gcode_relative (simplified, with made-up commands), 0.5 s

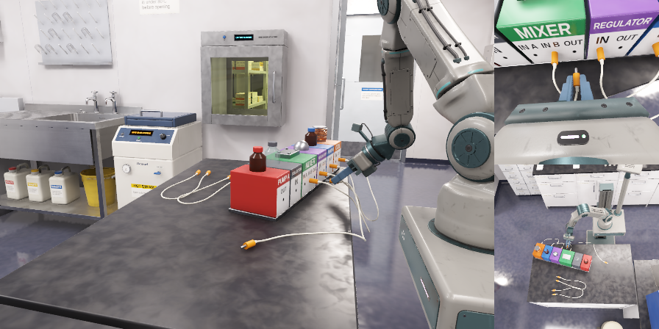R 310 -401 904, 70 -19 -68, -25 -97 0, 12. Base. Camera 319 667 1203, 24 -94 -24, -97 -25 1

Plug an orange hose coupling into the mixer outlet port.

G91 G1 X27.4 Y-6.8 Z5.2 A0.0 B0.0 C0.0 S0.1
